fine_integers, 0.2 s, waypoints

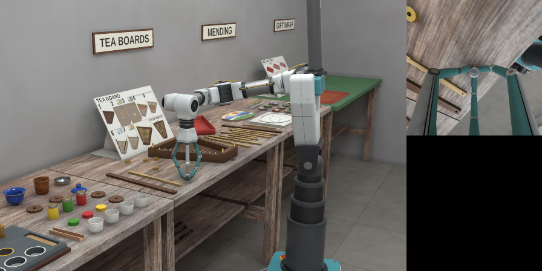R 462 183 15, 0 0 -100, -99 11 0, 24, tips 0 -19 198, 16 10 198, -16 9 198. Base. Camera -212 1920 687, 32 -91 -26, -94 -33 1
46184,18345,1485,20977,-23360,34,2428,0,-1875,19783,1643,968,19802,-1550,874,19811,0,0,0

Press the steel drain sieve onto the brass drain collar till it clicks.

46186,18345,1502,20981,-23364,28,928,0,-450,19417,-248,-194,19132,325,-181,19125,3,-13,1
